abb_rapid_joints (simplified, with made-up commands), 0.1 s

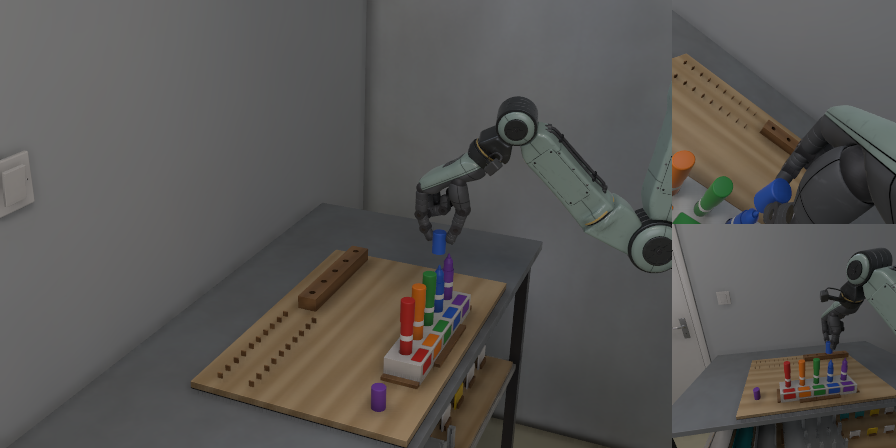R joints -33 2 134 -12 -101 15, 463 215 221, 0 1 -100, 98 20 0, 10, tips 19 35 149, 21 74 150, 8 54 76, -14 51 68. Torso joints 700. Base. Camera -293 1582 899, 54 -74 -39, -81 -59 0
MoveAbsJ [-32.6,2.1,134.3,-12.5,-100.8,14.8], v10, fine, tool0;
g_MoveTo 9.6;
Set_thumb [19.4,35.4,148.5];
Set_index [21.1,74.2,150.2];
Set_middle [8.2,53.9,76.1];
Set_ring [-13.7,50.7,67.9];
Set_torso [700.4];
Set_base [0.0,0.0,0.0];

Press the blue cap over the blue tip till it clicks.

MoveAbsJ [-31.6,0.2,133.3,-12.1,-98.1,14.5], v150, fine, tool0;
g_MoveTo 0.0;
Set_thumb [20.6,48.5,145.6];
Set_index [23.0,61.9,146.9];
Set_middle [8.2,54.0,76.0];
Set_ring [-13.7,50.4,68.2];
Set_base [-0.2,0.0,0.0];
